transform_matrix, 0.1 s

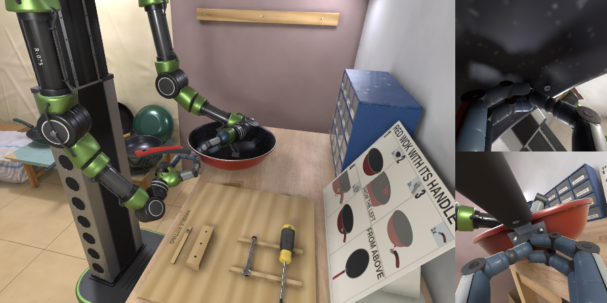R 315 33 929, 57 74 34, 82 -52 -24, 0, tips 0 -7 130, 12 8 131, -12 1 128. L 316 39 942, -65 -68 -35, 33 -66 67, 0, tips 0 6 128, 12 -10 131, -12 -3 128. Base. Camera 699 -742 1439, -29 82 -49, 94 34 2
right matrix: 0.004 0.819 0.573 0.315 -0.420 -0.519 0.745 0.033 0.908 -0.244 0.342 0.929; gripper: 0.000; thumb: 0.000 -0.007 0.130; index: 0.012 0.008 0.131; middle: -0.012 0.001 0.128
left matrix: 0.686 0.328 -0.649 0.316 -0.323 -0.662 -0.676 0.039 -0.652 0.674 -0.349 0.942; gripper: 0.000; thumb: 0.000 0.006 0.128; index: 0.012 -0.010 0.131; middle: -0.012 -0.003 0.128
base: 0.000 0.000 0.000

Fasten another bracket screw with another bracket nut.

right matrix: 0.004 0.820 0.573 0.315 -0.419 -0.519 0.745 0.034 0.908 -0.243 0.341 0.929; thumb: 0.000 0.000 0.124; index: 0.012 0.000 0.127; middle: -0.012 0.000 0.127
left matrix: 0.657 0.390 -0.645 0.317 -0.272 -0.676 -0.685 0.039 -0.703 0.626 -0.338 0.941; gripper: 0.007; thumb: 0.000 0.013 0.129; index: 0.012 -0.013 0.130; middle: -0.012 -0.012 0.130
